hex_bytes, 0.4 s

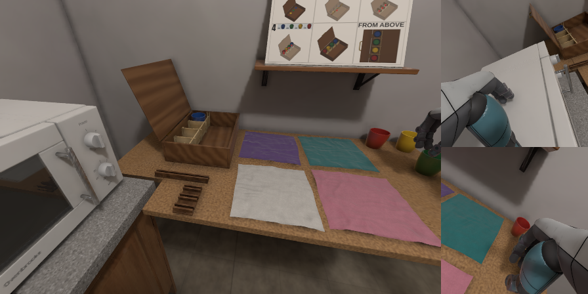R 644 283 462, 0 100 1, 24 -1 97, 23, tips 21 36 153, 30 80 154, 6 80 154. L -487 115 153, 0 100 0, 20 0 -98, 119, tips 21 14 152, 30 -130 154, 6 -130 154. Base. Head -12 31. Camera 1328, 0 52 85, 100 0 0

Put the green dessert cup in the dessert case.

4DC90B8648087F2815CD4800800800800800800800800800800800800800800800000800800800800800800800800800800800800800800
